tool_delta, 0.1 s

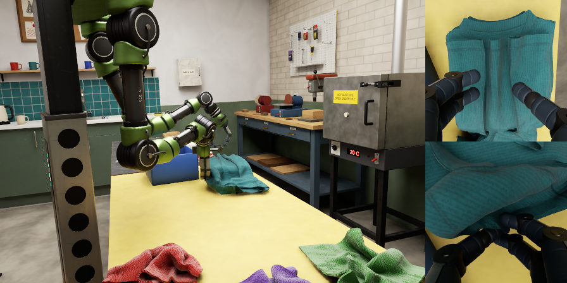R -51 378 1323, 0 100 0, 17 0 -99, 0, tips 0 -1 145, 12 12 146, -12 2 146. L 24 287 1578, 0 100 0, 100 0 6, 36, tips 0 27 145, 12 -26 146, -12 -26 147. Base. Camera 1227, -1 17 99, 100 4 0

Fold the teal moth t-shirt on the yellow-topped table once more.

R501502490500500501501t500524484i500480492m500482490 L500500500500500500501t500500500i500500500m500500500 B500500500
